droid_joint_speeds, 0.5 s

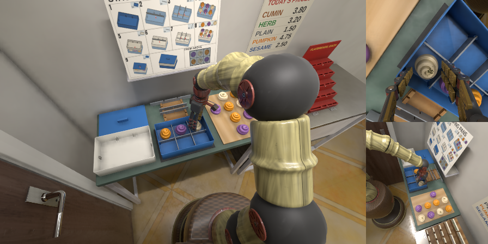R joints -10 8 30 95 4 49 -49, 542 102 61, -5 4 -100, -83 55 6, 69. Torso joints 58. Base. Camera 49 190 769, 57 -2 -82, -3 -100 0

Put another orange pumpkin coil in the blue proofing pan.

[0.00, -0.03, -0.03, 0.00, 0.00, 0.07, 0.00, 0.48, 0.000, 0.000, 0.000, 0.000]
